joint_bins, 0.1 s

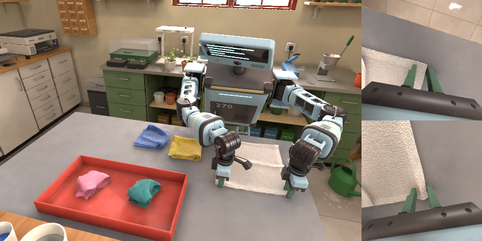R joints 122 -1 -83 44 87 -97 -46, 638 -26 814, -9 0 -100, 100 0 -9, 26. L joints 127 30 -94 67 -84 93 -50, 629 231 814, -9 0 -100, 99 5 -9, 27. Torso joints 285. Base. Camera 1313 -56 1476, -85 -18 -50, -22 98 2

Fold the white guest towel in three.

128 128 128 128 128 128 128 38 128 128 128 128 128 128 128 38 128 128 128 128
